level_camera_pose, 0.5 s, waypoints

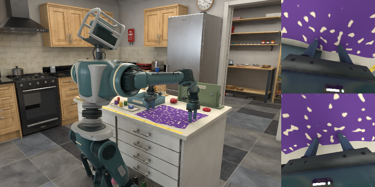R 366 498 1321, 1 100 -1, 65 0 76, 62. L 83 498 1563, 0 100 0, -66 0 -75, 62. Base. Camera 512, 0 23 97, 100 0 0
R592625580501600499565500576062 L521625641500600500434500425062 B500500500

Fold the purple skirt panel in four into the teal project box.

R592626580500600498565501576043 L521626640500600499434499425043
